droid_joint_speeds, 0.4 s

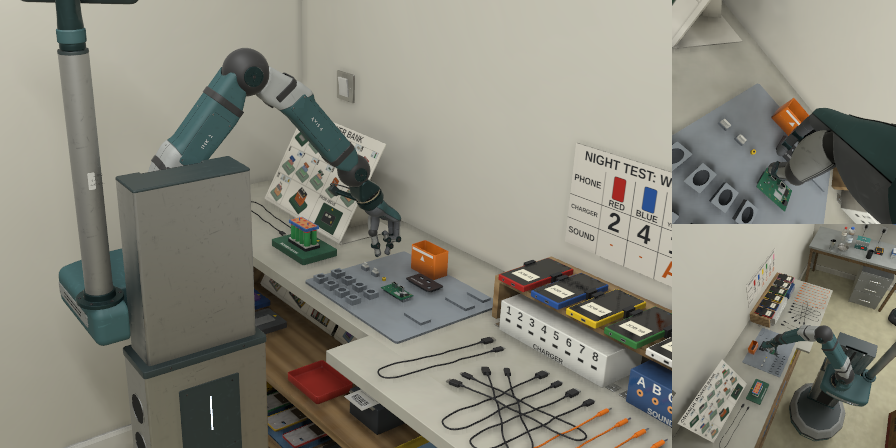R joints 97 31 110 9 -12, 0 -545 98, -11 12 -99, 4 -99 -12, 5, tips 15 32 125, 16 61 126, 6 43 74. Torso joints 665. Base. Camera -1556 616 960, 77 -51 -38, -55 -84 0

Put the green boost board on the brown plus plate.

[0.10, 0.09, -0.09, 0.05, -0.09, 0.94, 0.000, 0.000, 0.000, 0.000, 0.000, 0.000, 0.000, 0.000, 0.000, 0.000, 0.000, 0.000, 0.000]
